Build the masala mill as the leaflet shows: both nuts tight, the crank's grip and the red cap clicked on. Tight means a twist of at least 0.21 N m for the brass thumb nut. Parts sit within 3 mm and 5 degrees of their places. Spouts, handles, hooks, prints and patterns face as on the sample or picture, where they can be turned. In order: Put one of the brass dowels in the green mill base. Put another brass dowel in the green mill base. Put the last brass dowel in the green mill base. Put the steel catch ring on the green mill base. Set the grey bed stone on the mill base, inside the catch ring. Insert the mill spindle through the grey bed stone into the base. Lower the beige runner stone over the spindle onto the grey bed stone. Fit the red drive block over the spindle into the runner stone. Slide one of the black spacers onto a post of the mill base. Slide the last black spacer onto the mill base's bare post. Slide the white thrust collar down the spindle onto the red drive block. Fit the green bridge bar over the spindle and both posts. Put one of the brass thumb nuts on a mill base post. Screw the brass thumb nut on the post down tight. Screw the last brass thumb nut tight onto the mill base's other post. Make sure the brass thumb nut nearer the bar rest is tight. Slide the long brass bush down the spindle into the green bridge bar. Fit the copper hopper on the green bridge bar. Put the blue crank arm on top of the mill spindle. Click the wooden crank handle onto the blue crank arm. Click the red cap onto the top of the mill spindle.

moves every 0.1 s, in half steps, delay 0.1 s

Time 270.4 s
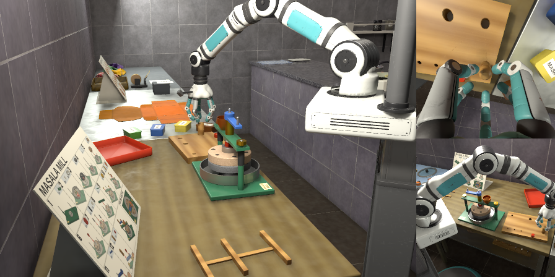C517 R490604664500600500541500591051t500466646i531490646m520527646r481527646l468489646e553487604

hold
hold
R499506498t500501500i499501500l501500500
R499518498t500505500i496502500m498497500r502497500l504501500
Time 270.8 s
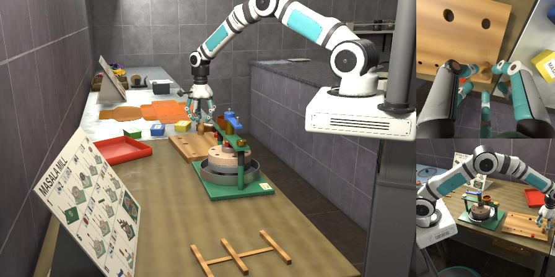C517 R490604664500600500541500591051t500466646i531490646m520527646r481527646l468489646e553488604

R500526497
R500526497t500505500i496501500l504502500
R500520497t500505500i496501500m498497500r502497500l504502500
R502514499t500505500i496501500m498497500r502497500l504502500
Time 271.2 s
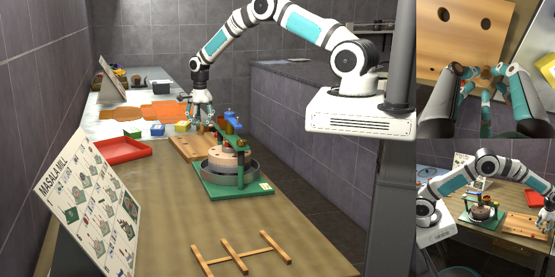C517 R489610663500600500541500591042t500472646i527491646m517524646r483524646l472491646e551491605

Rt500505500i496501500m498497500r502497500l504501500
R502500499t500505500i495501500m498497500r502497500l505501500
Rt500505500i495501500m498497500r502497500l505501500
Rt500505500i495502500m498497500r502497500l505501500
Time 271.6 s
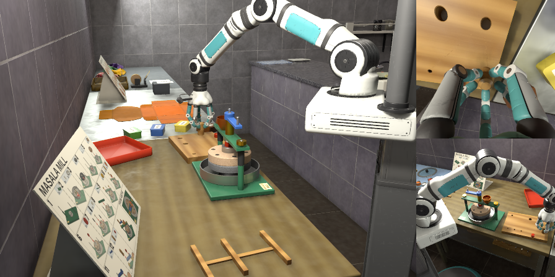C517 R489611663500600500541500591032t500479646i522493647m515521646r485521646l477492647e551491605

Rt500505500i495502500m497497500r502497500l505502500
Rt500505500i495502500m497497500r502497500l505502500
Rt500500499m497496500r502496500
Rt500504497i493502496m497495497r504495497l506502496
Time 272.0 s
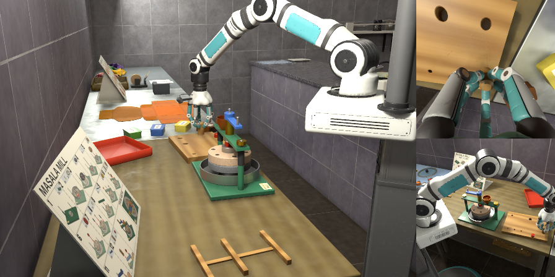C517 R489611663500600500541500591027t500482647i518494648m513519647r486519647l481494647e551491605

Rt500512492i483506489m490486490r510486490l517505489
Rt500520488i474509481m485479483r516479483l525508482
R502496499t500520488i473509480m484477482r517478482l526509481
R503482498t500519489m484478483l526509482
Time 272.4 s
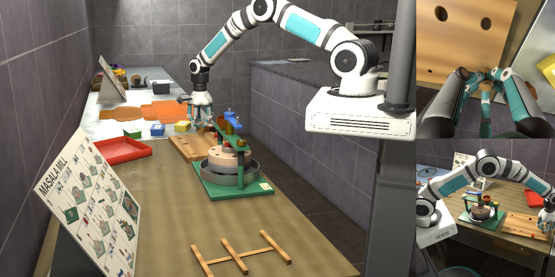C517 R489611663500600500541500591023t500484645i517494646m513517645r487517645l483494645e551491605

R504462492
R507438477500498500500
R509422457
R515418438500498500500
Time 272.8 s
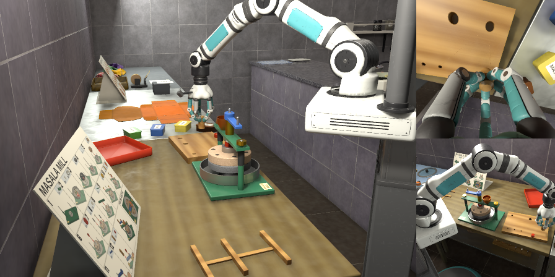C517 R490599658500600500540500592023t500484645i517494646m513517645r487517645l483494645e554482600

R518422425
R520426418500498500500
R519432414
R520440408500498500500
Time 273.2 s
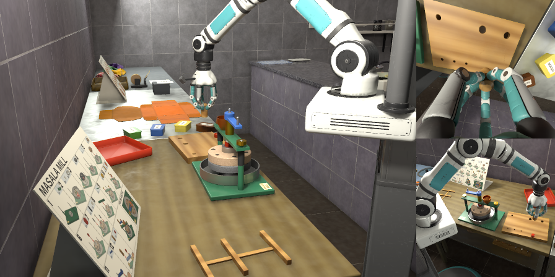C517 R494584641500600501539499592023t500484645i517495646m513517645r487517645l483494645e562465588

R520444406502498499500
R521446404502498499500
R523448406500498500500
R524450405
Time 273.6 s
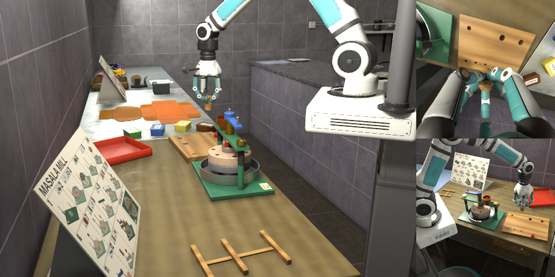C517 R499572621499600503538498593023t500484645i517495646m513517645r487517645l483494645e572454574

R523452403500498500500
R522454401
R522456401499498498500
R523458400499496498500
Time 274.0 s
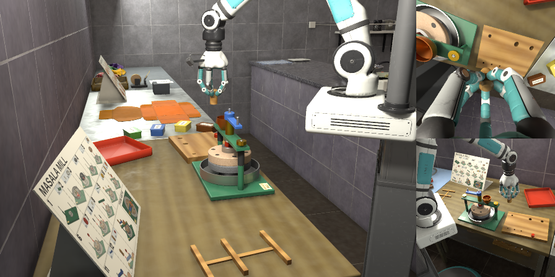C517 R503562599499600503536497593023t500484645i517495646m513517645r487517645l483494645e584447562

R523460400t500518489i474509481m483478482r518479482l525508483
R523462400500498500500
R523464400500498500500
R525466399500498500500
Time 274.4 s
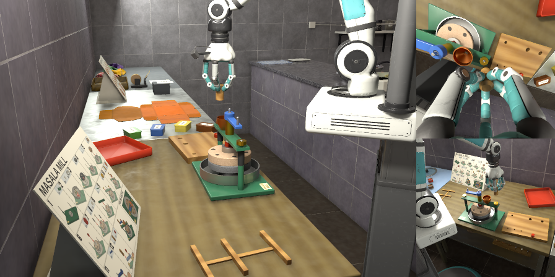C517 R508554577499600504534496594023t500484645i517495646m513517645r488517645l483494645e596443554

R524468397500498500500
R524470397500498500500
R522472399500498500500
R524474397
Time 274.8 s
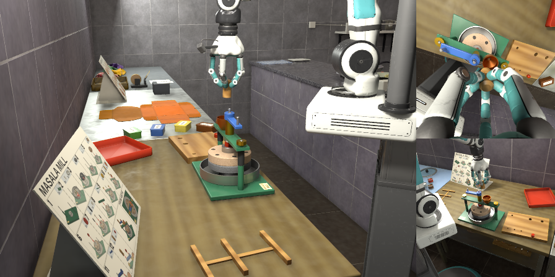C517 R514548555499600506533495594023t500484645i517495646m513517645r488517645l483494645e606442551

R524476397497498500500
R522488401498496501500
R518502412
R511514440499498498500
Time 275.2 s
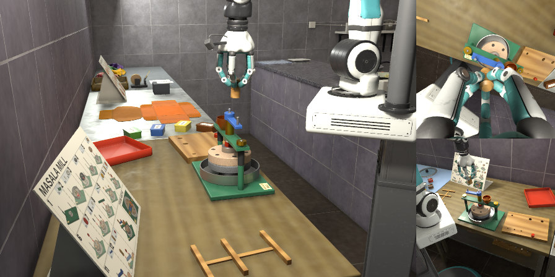C517 R518546533498600506531495595023t500484645i517495646m513517645r488517645l483494645e610442551

R507522469
R504520489
R502512499
R501504502
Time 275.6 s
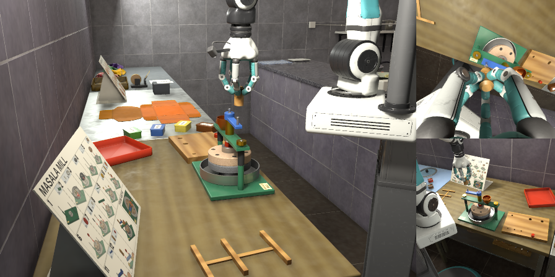C517 R519550529499600506530495595023t500484645i517495646m513517645r488517645l483494645e608442550

hold
hold
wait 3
R501498504
hold
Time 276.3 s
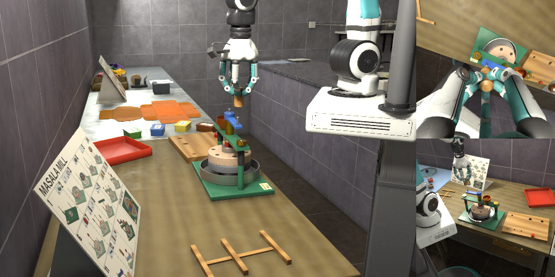C517 R519550529499600506530495595023t500484645i517495646m513517645r488517645l483494645e608442550

Rt500517490m482478482l524508484
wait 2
R501514502503500500500
R500530503
R498536504504500499500
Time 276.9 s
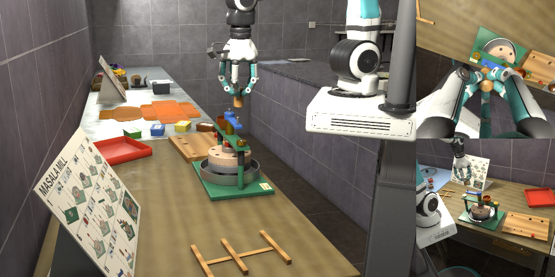C517 R519552529499600507531494595023t500484645i517495646m512517645r487517645l483494645e606442550

R501534504
R501528502
R502520503
R502510503
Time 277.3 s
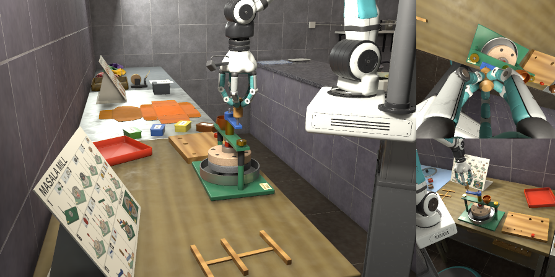C517 R519559530500600508530492595023t500484645i517495646m512517645r487517645l483494645e602442549

hold
hold
hold
R501504502t500525483i464512469m476470470r524470471l534512473
R501510502t500528480i461513464m475467465r526468466l537513468
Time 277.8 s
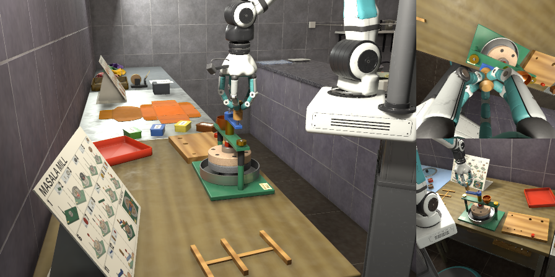C517 R519560530499600508530492595023t500484645i517495646m512517645r488517645l483494645e601442549

R501512502m474467464r526468465
R502512503i461513464
R502512503
R502514503
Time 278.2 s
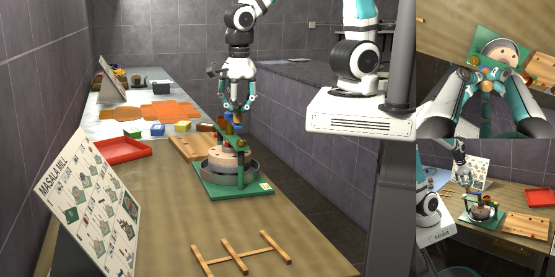C517 R519563530500600508531492595022t500485645i516495645m512517645r488517645l483495645e599443548

R502514503
R504514502
R505518503
R507524505
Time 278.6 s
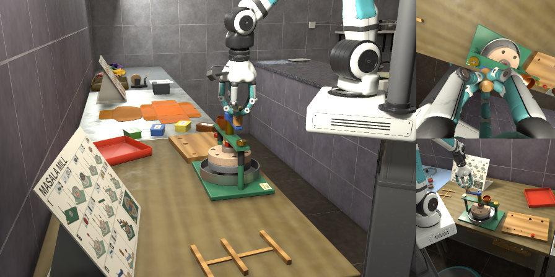C517 R519565529499600508531493595022t500485645i516495645m512517645r488517645l483495645e599443548

R505530506t500529478m476467467r524467467l538513465
R505534506
R505528509
hold
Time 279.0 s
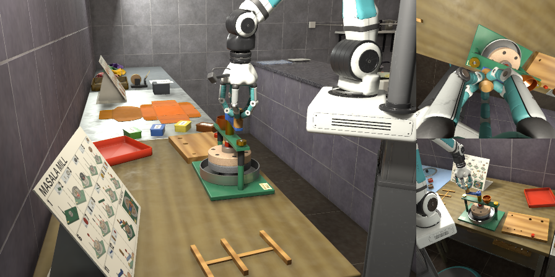C517 R519566529498600508531493595021t500484645i516494645m512516644r487516644l483494645e598443547

hold
hold
R503516510
R502506509
R499500508
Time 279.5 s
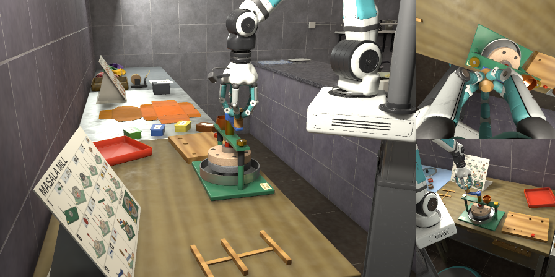C517 R519566529499600508531492595022t500484645i516494645m512516644r487516644l483494645e598443548

R499492508
R499488506
R500488503
R501490502
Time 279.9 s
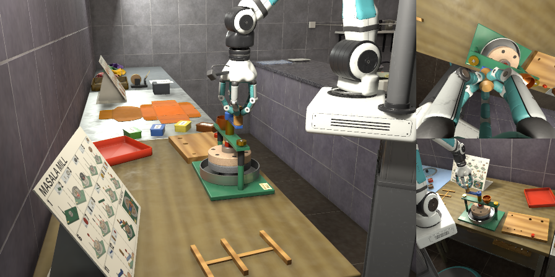C517 R519564530500600508530493595022t500485645i516495645m512517645r487517645l484494645e599443548

hold
hold
hold
R501502502t500516490i477507485m486481486r514481486l522507485
R501508502t500499500i499500500m500499500r500499500l501500500
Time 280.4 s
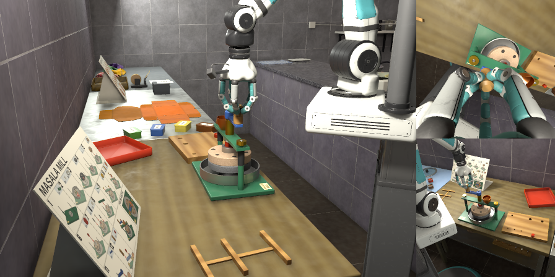C517 R519564530499600508530493595022t500485645i516495645m512517645r487517645l483494645e599443548

Ri501500500m500501500r500501500l499500500
hold
Rt500500499i500500499m500500499r500500499
Ri500500499m500500499r500500499l500500499
Rt500495500i504499500m502503500r498503500l496499500
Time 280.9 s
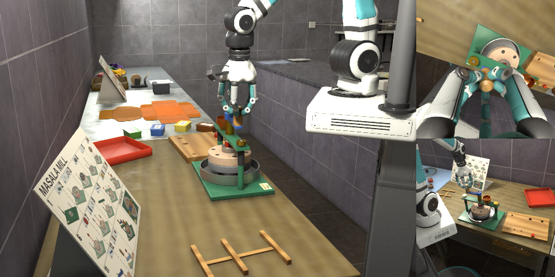C517 R519564530499600508531492595027t500482645i519494646m514519645r486519645l481493645e599443548

R501494502t500488501i510497500m506508501r494508501l490497501
R502480503t500487501i511496500m506509501r494509501l489497501
R502464509t500492501i507497501m504505501r496506501l493498501
R499450531i503499501m501501501r499502501
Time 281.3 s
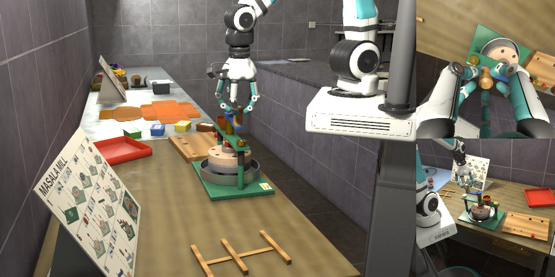C517 R519560530499600508530492595048t500470646i528491646m519527646r480527646l472491646e602442549

R498446555m499499500r501499500
R494460583499500498500m498498500r502498500
R492480603
R491500611497500500500m499499500
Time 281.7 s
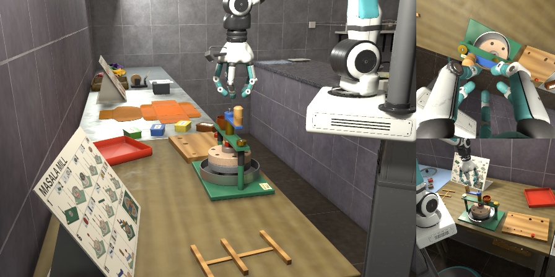C517 R517552547500600507530493595046t500469646i529491647m518525647r481525646l471491646e607442551

R492512613
R492522613
R492528610500500500500
R491532609
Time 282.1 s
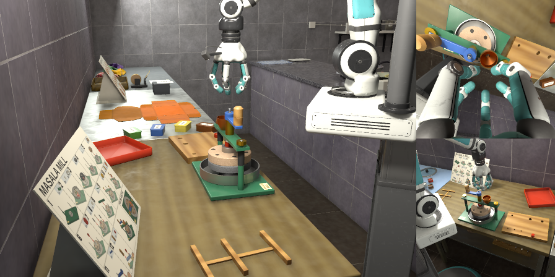C517 R515556571500600505530495595045t500469646i529491647m518525647r482525646l471491646e601442552

R491534609500500500500
R493538607
R493540607498500501500
R492544606
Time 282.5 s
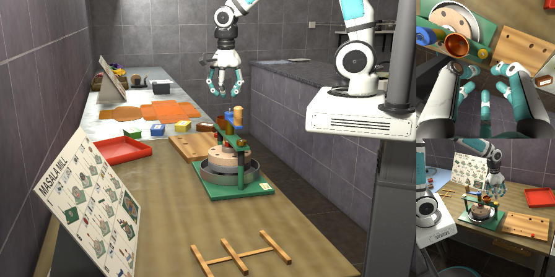C517 R512564594500600503531497595045t500469646i529491647m518525647r482525646l471491646e590445559

R492546603
R492550600500500500500
R494552599
R494554599
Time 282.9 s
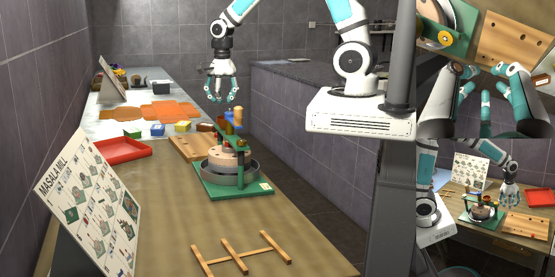C517 R510575616500600502531498595045t500469646i529491647m518525647r482525646l471491646e578450571

R494556596500500503500
R494560593498500501500
R495564591
R494572586
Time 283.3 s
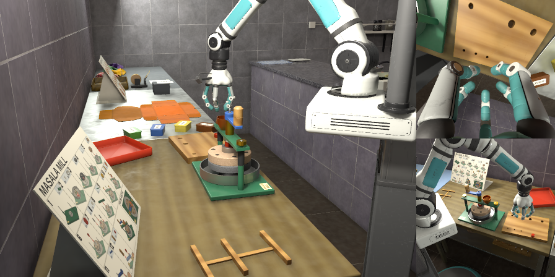C517 R508588636500600501531499595045t500469646i529491647m518525647r482525646l471491646e568460585

R493576579501500502500
R495580565
R497578551500500500500
R499564531
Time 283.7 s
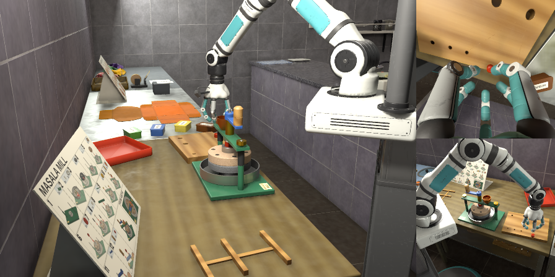C517 R507606651500600500531500595045t500469646i529491647m518525647r482525646l471491646e560474598

R500544516501500502500
R501524504
R502512499
hold
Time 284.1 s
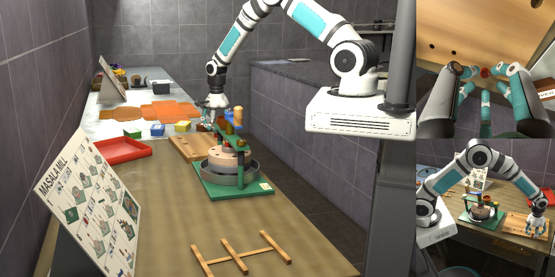C517 R506612654500600500531500595045t500469646i529491647m518525647r482525646l471491646e558479602

hold
hold
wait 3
R502498496
hold
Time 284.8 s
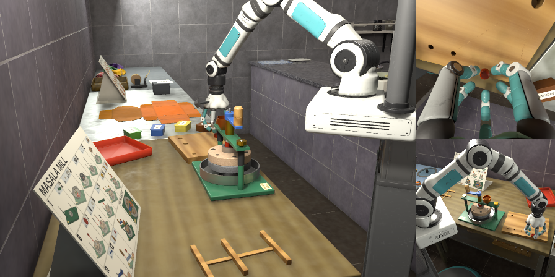C517 R506613653500600501531500595045t500469646i529491647m518525647r482525646l471491646e558479601

hold
hold
R502506499t500503500i497501500m498497500r502498500l503501500
R502516496t500505500i495502500m497496500r503497500l504502500
R502522496m497496500r503497500l504502500
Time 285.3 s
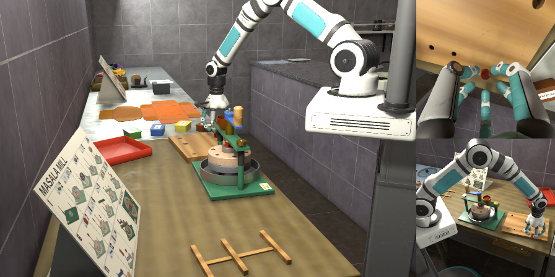C517 R506614653500600501531500595043t500471646i528491647m517524647r483524646l472491647e558480602

R500520497t500505500i495502500m497496500r502496500l505501500
R502516499t500505500i495502500m497496500r502496500l505501500
R502512499t500505500i495501500m497496500r502496500l505501500
Rt500505500i495501500m497495500r503496500l505502500
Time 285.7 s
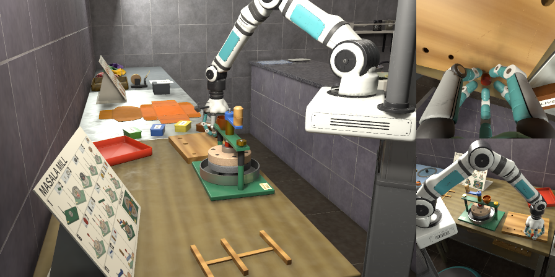C517 R506618652500600500531500595031t500477647i522493647m514519647r485520646l478493647e556482603

Rt500505500i495502500m497495500r503496500l505502500
Rt500505500i495502500m497495500r503496500l505502500
Rt500505500i494502500m496495500r503496500l505502500
Rt500501500i494502500m499499500r503496500l505502500
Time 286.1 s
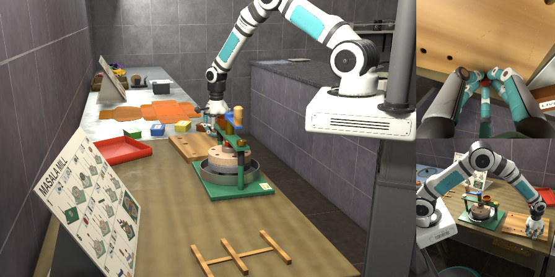C517 R506619653500600501531500595021t500483647i517495647m511515647r488516647l482494647e556482603

R502498499499500498500t500501500i497501499m498497499r501499500l502501499
Rt500507496i490503494m493491494r505493495l510503494
Rt500513493i483505488m489484489r510487490l517505489
R502496499t500516491i478507485m486480485r513483487l522507486
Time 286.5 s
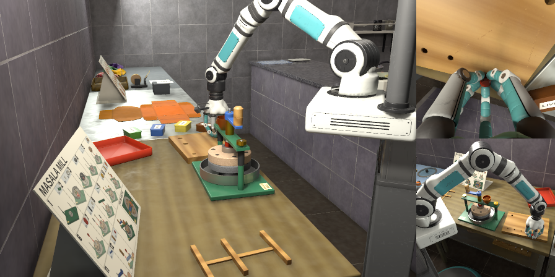C517 R506619652501600500531500595018t500484647i515495647m510514648r489514647l484495647e556482603

R503484498
R502466493m486482486r512484488
R502442480l521506487
R504426466
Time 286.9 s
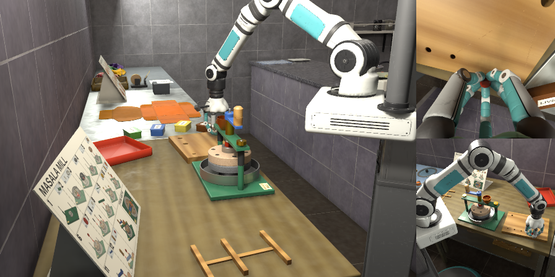C517 R506614651501600500531500595016t500485646i514495647m510513647r490514646l484495647e558477600

R506418449
R506418437
R506422429
R506426427
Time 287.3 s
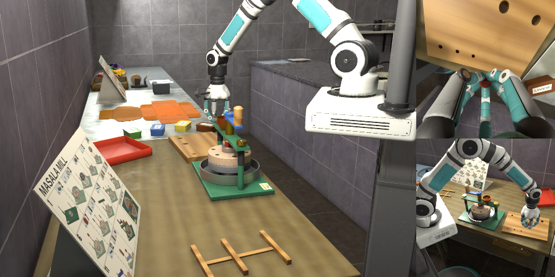C517 R507597640500600500531500595016t500485646i514495647m510513647r490514646l484495647e565464588

R507430421
R509434417
R507438415
R507440415
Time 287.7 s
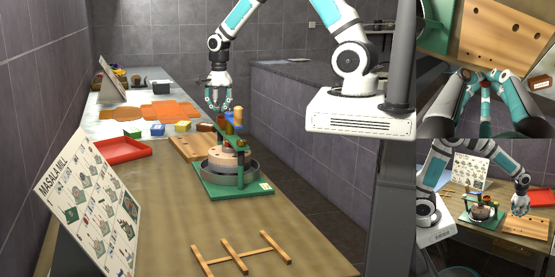C517 R509582622500600501531499595016t500485646i514495647m510513647r490514646l484495647e574453575

R508442413
R509444411
R509448411
R508450410
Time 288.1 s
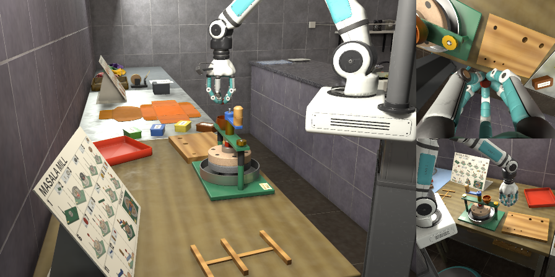C517 R510570603500600501531499595016t500485646i514496647m510513647r490514646l484495647e584447563

R508450410i480507487r511483488
R510452409
R508454407
R508456407
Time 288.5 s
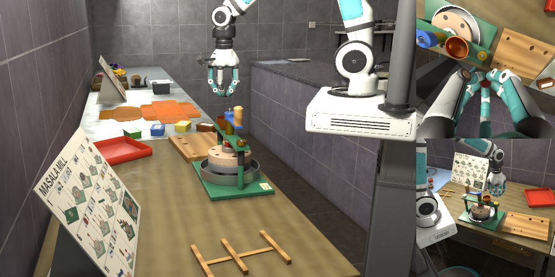C517 R512559583500600501531499595016t500485646i515496647m509513647r490514646l484495647e595443555

R507458405
R507464405
R509476411
R508490423
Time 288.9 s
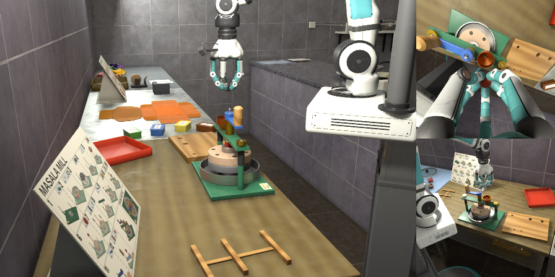C517 R513551562500600501531499595016t500485646i515496647m509513647r489514646l484495647e604442551

R505506448
R503518475
R502516493
R502510499
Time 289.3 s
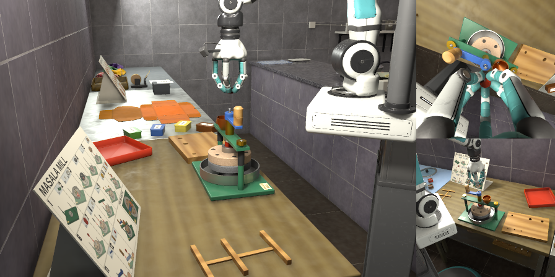C517 R514553552501600500531499595016t500485646i515496647m509513647r489514646l484495647e604442551

hold
hold
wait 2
Ri480505487m487481486r512484488l521506486
R502500503
